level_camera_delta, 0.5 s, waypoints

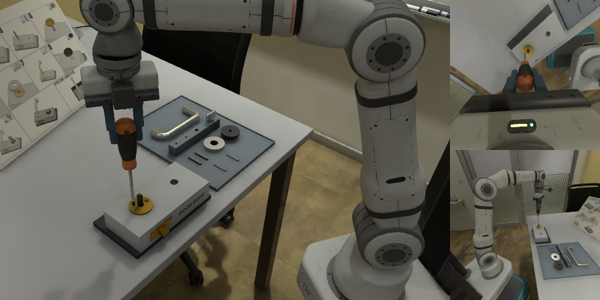R -142 446 591, 0 100 0, 96 0 29, 31. Base. Camera 691, 3 62 78, 100 -5 0

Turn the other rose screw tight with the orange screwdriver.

R501508500499474501491 B500500500
